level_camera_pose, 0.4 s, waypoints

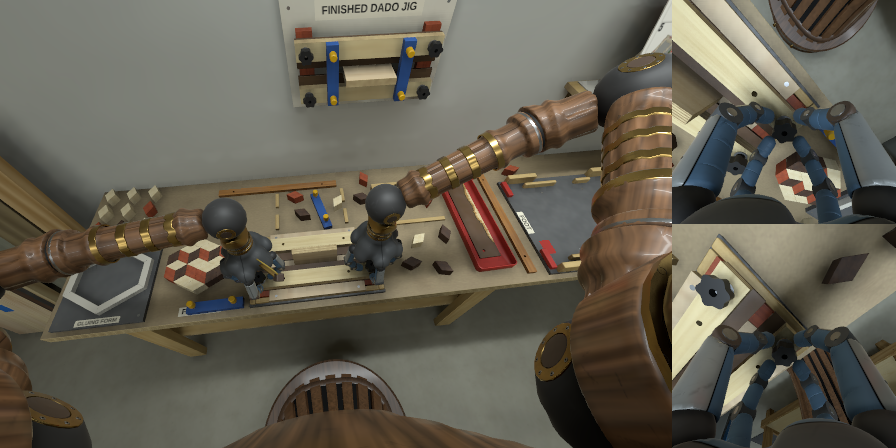R 101 731 345, 0 100 0, 15 0 -99, 45, tips 0 -32 178, 33 0 179, 0 33 179, -32 0 179. L -215 730 308, 0 100 0, 16 0 -99, 44, tips 0 32 178, 32 0 178, 0 -32 178, -32 0 179. Base. Camera 784, 0 83 55, 100 0 0
R525683336500600500515500401045t500500500i500500500m500500500r500500500 L446682327500600500516500401044t500500500i500500500m500500500r500500500 B500500500

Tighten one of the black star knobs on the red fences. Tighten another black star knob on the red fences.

R525683336500600499582500443044 L446683327500600500583500445045i501500500r499500500
